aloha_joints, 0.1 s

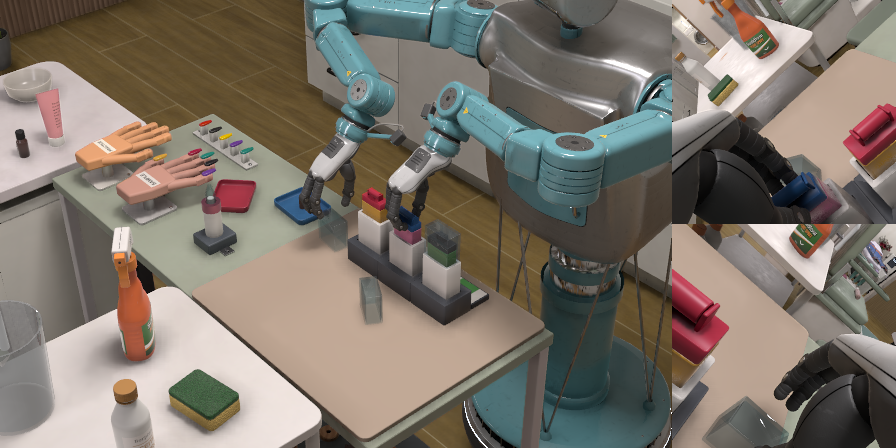R joints 112 61 -111 135 46 -74 89, 478 -236 96, 0 0 -100, 99 -10 0, 45, tips 15 17 124, 21 77 125, 4 77 125. L joints 110 8 -93 113 59 -93 106, 460 -47 157, 0 -4 -100, -100 2 0, 17, tips 14 -30 124, 21 -61 125, 4 -62 124. Torso joints 199. Base. Camera 1556 1146 1279, -51 -64 -57, -77 63 -3
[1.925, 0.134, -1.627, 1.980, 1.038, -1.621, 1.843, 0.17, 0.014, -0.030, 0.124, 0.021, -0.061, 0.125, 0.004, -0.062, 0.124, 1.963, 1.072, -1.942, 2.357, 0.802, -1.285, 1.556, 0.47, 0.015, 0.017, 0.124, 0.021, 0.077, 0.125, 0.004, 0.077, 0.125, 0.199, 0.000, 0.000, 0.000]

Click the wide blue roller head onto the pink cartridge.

[1.927, 0.133, -1.621, 1.974, 1.049, -1.625, 1.835, 0.02, 0.017, -0.056, 0.115, 0.020, -0.045, 0.119, 0.004, -0.055, 0.122, 1.964, 1.073, -1.941, 2.358, 0.803, -1.286, 1.555, 0.47, 0.015, 0.017, 0.124, 0.021, 0.077, 0.125, 0.004, 0.076, 0.125, 0.199, 0.000, 0.000, 0.000]
